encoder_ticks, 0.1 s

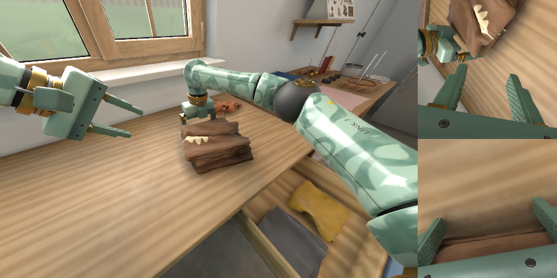R joints 118 20 -94 57 131 -111 -113, 707 -177 800, 0 0 -100, 9 -100 0, 110. L joints 129 40 -86 108 -91 63 -106, 584 29 961, 27 -67 -70, -26 65 -72, 50. Torso joints 102. Base. Head -23 40. Camera 266 -33 1138, 70 -30 -64, -39 -92 0
3387,2281,979,2693,3542,787,763,110,3516,2508,1064,3275,1007,2763,846,50,102,0,0,2048,1789,2504

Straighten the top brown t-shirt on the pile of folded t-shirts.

3390,2290,981,2718,3545,783,763,110,3517,2508,1064,3275,1007,2764,846,50,102,0,0,2048,1789,2504
